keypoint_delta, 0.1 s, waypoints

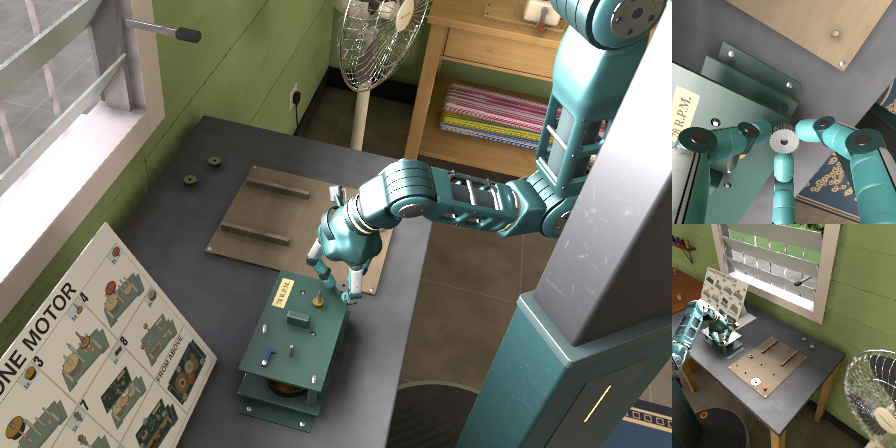R 84 796 675, 1 100 0, 96 -1 -27, 26, tips 0 -21 151, 18 10 152, -19 11 151. Base. Camera 892, 6 70 71, 100 -9 0

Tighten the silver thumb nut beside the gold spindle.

R501500501500500490494501509t500502501i497499501m502499501 B501500500
